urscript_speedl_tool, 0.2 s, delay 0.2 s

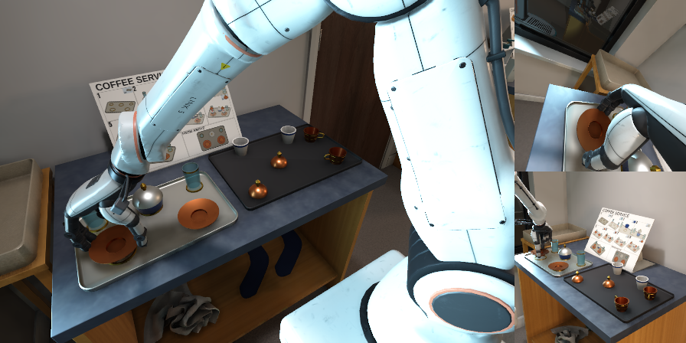R -332 497 384, 0 100 1, -100 0 1, 101, tips 21 6 177, 34 128 178, 8 128 178, -14 60 80, -31 60 72. Base. Camera 1348, -1 62 78, 100 2 0

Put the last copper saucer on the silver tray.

speedl(in_tool([0.000, 0.000, 0.043, 0.00, 0.00, 0.00]), a=5)
rq_move(94)
set_thumb([0.000, 0.000, 0.000])
set_index([0.000, 0.000, 0.000])
set_middle([0.000, 0.000, 0.000])
set_ring([0.000, 0.000, 0.000])
set_little([0.000, 0.000, 0.000])
set_base([0.000, 0.000, 0.00])
